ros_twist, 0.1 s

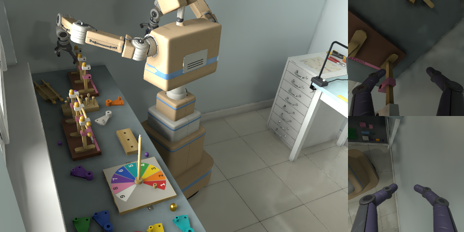R 420 -99 181, 37 -1 -93, 85 -40 34, 35, tips 0 -27 146, 0 25 146. L 549 432 137, 35 -19 -92, 85 47 23, 90, tips 0 53 146, 0 -53 147. Base. Camera -1153 1243 1051, 55 -59 -58, -68 -72 9

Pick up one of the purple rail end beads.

right_twist: {linear: {x: 0.000, y: 0.000, z: 0.000}, angular: {x: 0.00, y: 0.00, z: 0.00}}
right_gripper: {position: 0.035}
right_thumb: {thumb_x: 0.000, thumb_y: 0.000, thumb_z: 0.000}
right_index: {index_x: 0.000, index_y: 0.000, index_z: 0.000}
left_twist: {linear: {x: -0.032, y: -0.001, z: -0.045}, angular: {x: -0.41, y: 0.08, z: 0.53}}
left_gripper: {position: 0.090}
left_thumb: {thumb_x: 0.000, thumb_y: 0.000, thumb_z: 0.000}
left_index: {index_x: 0.000, index_y: 0.000, index_z: 0.000}
cmd_vel: {linear: {x: 0.000, y: 0.000}, angular: {z: 0.00}}
